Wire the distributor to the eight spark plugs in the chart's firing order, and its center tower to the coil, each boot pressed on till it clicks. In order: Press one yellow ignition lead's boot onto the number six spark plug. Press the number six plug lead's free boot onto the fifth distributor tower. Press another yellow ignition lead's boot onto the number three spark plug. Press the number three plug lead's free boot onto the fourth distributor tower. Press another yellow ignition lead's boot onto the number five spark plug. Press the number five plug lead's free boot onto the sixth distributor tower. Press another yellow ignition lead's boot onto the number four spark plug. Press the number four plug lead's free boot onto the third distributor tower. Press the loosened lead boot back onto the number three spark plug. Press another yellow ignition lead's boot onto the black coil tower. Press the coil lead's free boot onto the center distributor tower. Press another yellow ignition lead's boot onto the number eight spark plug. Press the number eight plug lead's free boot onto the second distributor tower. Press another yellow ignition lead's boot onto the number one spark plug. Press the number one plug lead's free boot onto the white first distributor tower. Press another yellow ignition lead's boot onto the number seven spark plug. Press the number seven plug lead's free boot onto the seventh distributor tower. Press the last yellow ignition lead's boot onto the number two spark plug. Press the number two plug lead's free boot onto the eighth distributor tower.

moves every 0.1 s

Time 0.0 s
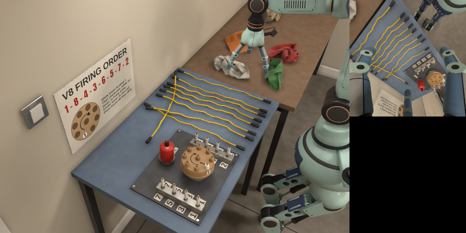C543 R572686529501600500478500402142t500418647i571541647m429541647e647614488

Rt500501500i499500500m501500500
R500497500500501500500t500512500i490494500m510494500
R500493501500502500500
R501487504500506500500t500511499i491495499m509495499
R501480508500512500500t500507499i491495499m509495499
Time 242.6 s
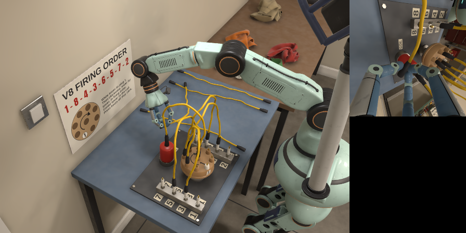C543 R488736491534582455531445422007t500481645i505505643m493506640e545659494

R508489497489524484500
R508490497489524483500
R508490497489523482500i485476481m507494495
R508491497489522482500
R507492497489521481500
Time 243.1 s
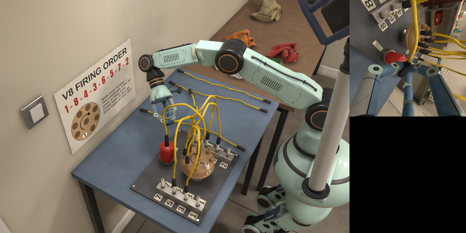C543 R492729488530559425477429434007t500481645i505505643m493506640e547662502

R507492497489520480500t500524487i485475481m506494496
R507493498489519480500
R507494498488518479500
R508493497488518478500
R510490496489516479500m505494496
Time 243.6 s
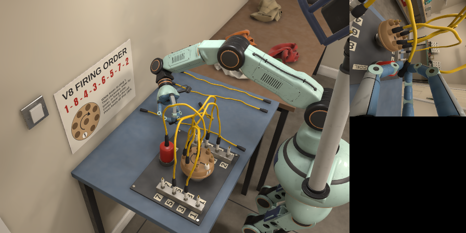C543 R495725486519534408434435463007t500481646i505504643m493505640e551662508

R513485495489514481500
R518479496491512484500t501525486m504494497
R523474498493509487500
R525475505495507491500
R524480515497507494500
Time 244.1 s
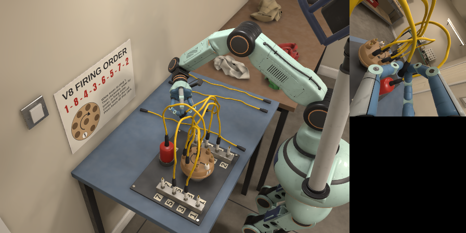C543 R506712484502513401411456492007t500480646i505504643m493505640e559648510

R522494525498508495500
R520509531497509494500t501525486i485477482m503494497
R518524530496508493500
R517535525494507492500t501525485i484477481
R515540515493505491500
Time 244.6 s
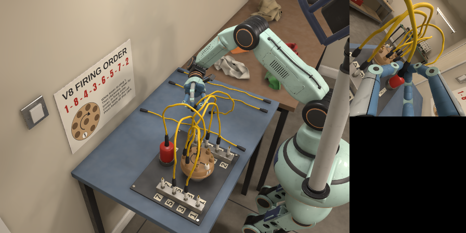C543 R517719499487506401406467510007t500480646i505504643m493505640e566651521

R512540504494503492500t501525485m502493497
R508535494495501494500
R505529488496500495500
R502522486
R499514487
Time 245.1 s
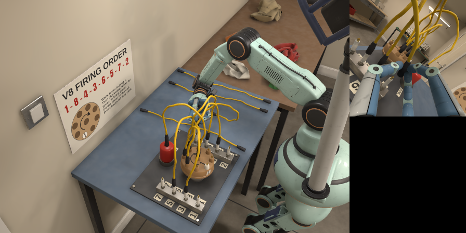C543 R521736497485498401404478515007t500480646i505504643m493505640e562664525

R499508491500500499500
R500505495t501525485m501493498
R500502498t501526485
Rt501526485
R500500500t501526485
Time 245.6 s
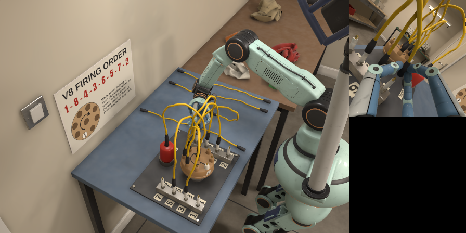C543 R520739493485498401403479515007t500480646i505504643m492505641e561665525

Rt501526485
Rt501526485
Rt501526485
Rt501526485i485478482m501493498
Rt501526485
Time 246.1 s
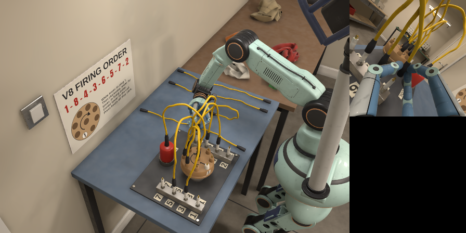C543 R520739493485499401403479515007t500480646i504504643m492504641e561665525

Rt501526485
Rt501526484
Rt501526484
Rt501526484
Rt501526485
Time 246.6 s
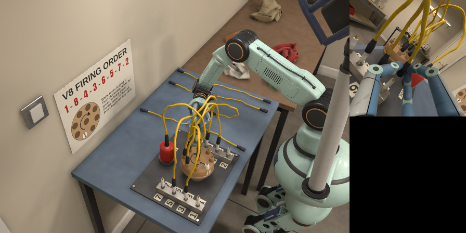C543 R520739493485499401403479515008t500480646i504504642m491504641e561665525

Rt501526485m501493498
Rt501526485
Rt501526485
Rt501526485
Rt501526485
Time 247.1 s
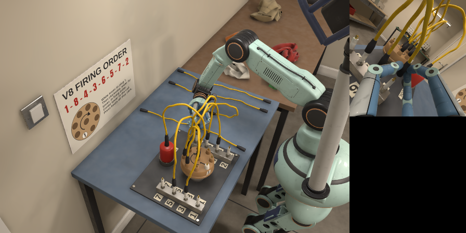C543 R520739493485499401403479515008t500480646i503504642m491504641e561665525

Rt501526484
Rt502526484
Rt502526484i486478483
Rt502526484
Rt502526484
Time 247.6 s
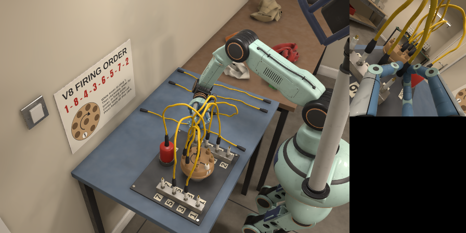C543 R520739493485499401403479515008t500480645i503504642m490504641e561665525

Rt501526484i487477483
Rt501526484
Rt501526484
Rt501526484
Rt501526484m503494497
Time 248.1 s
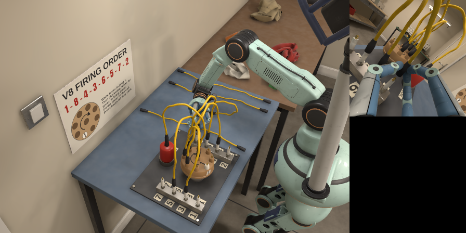C543 R520739493485499401403479515008t500481645i503504642m490504641e561665525

Rt501526484
Rt501526484
Rt501526484i488477484
Rt501526484
Rt501526484
Rt501526484
Rt501526484
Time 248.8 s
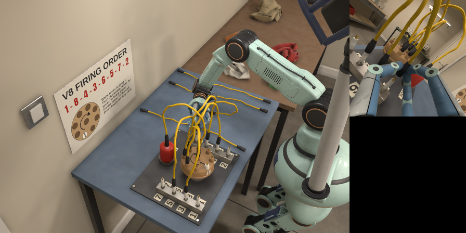C543 R520739493485499401403479515008t500481645i503504642m490504641e561665525

R500501500500500499500t501526484
R500502501500500495500t501526484
R500503502500500491500t501526484
R500504502500500490500t501526484
R499504501501500491500t501526484
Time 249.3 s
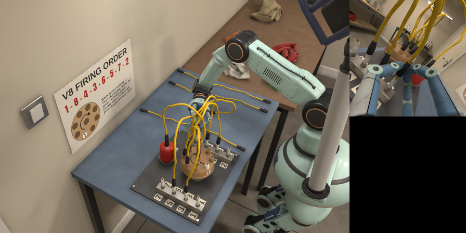C543 R520741494485500401402491515008t500481645i503504642m490504641e561666525

R499504500t501526484
R499504498t501526484
R498505497t501526484
R498504497t501526484
R498503498t501526484
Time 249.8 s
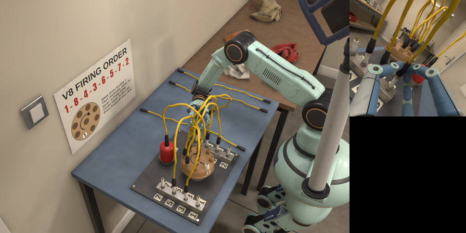C543 R519743493485501401401494515008t500481645i503505642m490504641e560667525

R499502499t501526483
R500503499t501526484i488477485
R501505500t501526484i489478485
R501507500t501526484
R501509500t501526484i488477484
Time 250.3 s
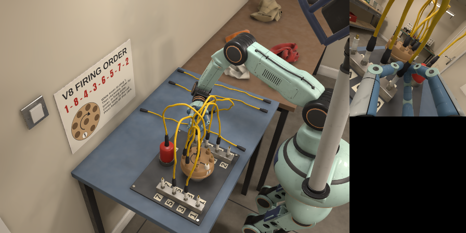C543 R519745493485501401401493515008t500481645i504505643m491505641e560669525

R500510500t501526484i487477483
R500511500t501526485i486477483
Rt501526485
Rt500523488i478485481m514491489
R499504500
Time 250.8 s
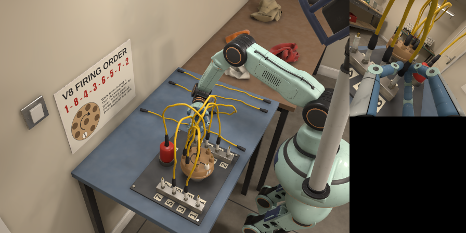C543 R519746493485501401401493515008t500481645i505505643m493506640e559671525

R499503500
R499503500
hold
hold
hold
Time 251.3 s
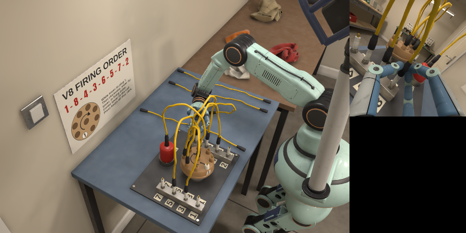C543 R520746493485501401401494515007t500482645i504506643m493506640e559670525

R499500500
R499497500
R499497500500500500500
Ri481484482
hold
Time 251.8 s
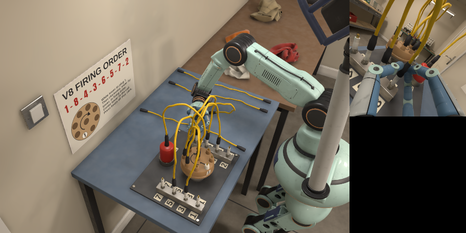C543 R519745493485501401401494515008t500482645i502506642m491506641e560670525

hold
hold
hold
hold
Rt500522488i482486484m514491490
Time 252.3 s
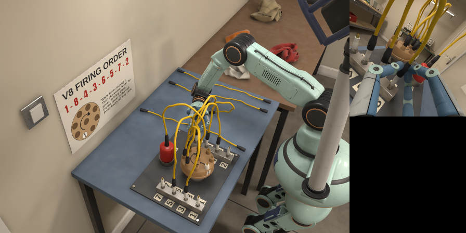C543 R519745493485501401401493515008t500482645i502506642m491505641e560669525

R500501500t500511495i492492493m507496495
R500502500t500499500i501500500m500500501
Rt500498500i502501500m498501500
Rt500496500i503502500m496502501
R500501500t500488500i518509501m488506502
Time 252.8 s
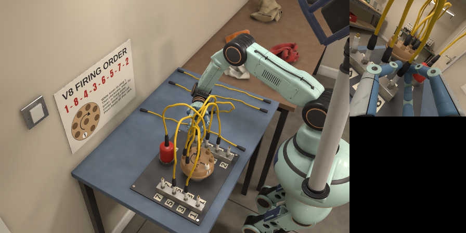C543 R519746493485501401401494515014t500478646i505508643m489507641e559670525

Rt500485500i525511502m486507504
R500500502t500491501i521508503m487507504
R501500503t500498501i511503502m491505503
R501500507
R502500512m497502501
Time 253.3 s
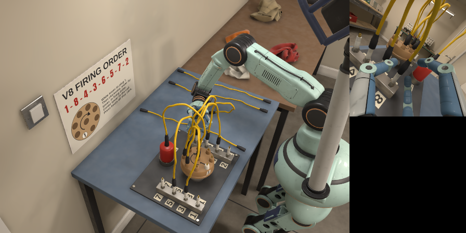C543 R520746495485501401401494515048t500467647i528516646m474515646e560670526

R503501522501500501500i500500501m498501501
R504501531503499501500
R504499537508498503500
R502498538513497506500
R500497535519495508500
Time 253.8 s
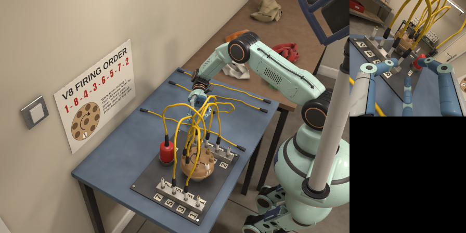C543 R522746513488515402402485510049t500467647i528516647m472516647e565671532

R499496530524494509500
R498494526527492510500
R497494522528490510500
R496494521528488509500
R497494521528486508500
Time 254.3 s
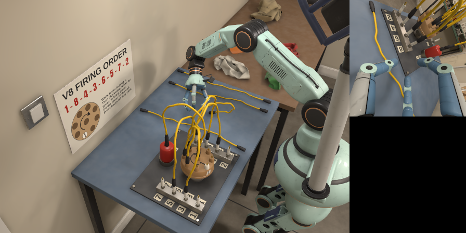C543 R521744528498561421407470480049t500467647i528516647m472516647e568656527

R498494520527485507500
R499493520527485507500
R500493520526483506500
R502494519525482505500
R504494518525481504500
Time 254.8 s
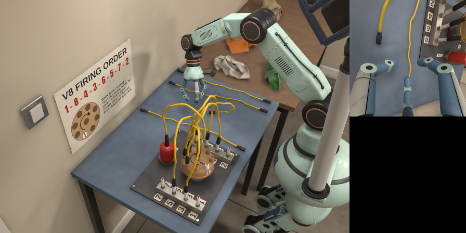C543 R522742540508591460423480439049t500467647i528516647m472516647e570640517

R507494517525480503500
R510494516523479502500
R512494514522477501500
R514495512521476501500
R517496511519475501500
